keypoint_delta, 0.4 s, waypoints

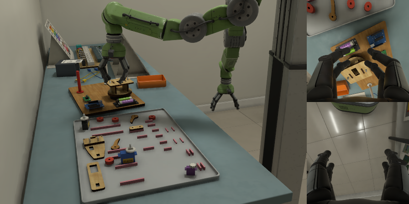R 399 713 1733, 0 100 0, -100 0 -7, 126, tips 18 -74 147, 18 74 147, -18 74 147, -18 -74 147. L -170 363 1222, -7 100 1, -100 -7 6, 41, tips 18 31 147, 18 -26 147, -18 -27 147, -18 26 147. Base. Camera 1314, -1 36 93, 100 3 0

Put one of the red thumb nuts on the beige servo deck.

R500500500500500500500500500t500500500i500500500m500500500r500500500 L498500451515501474482498526t500492499i500506499m500507499r500494499
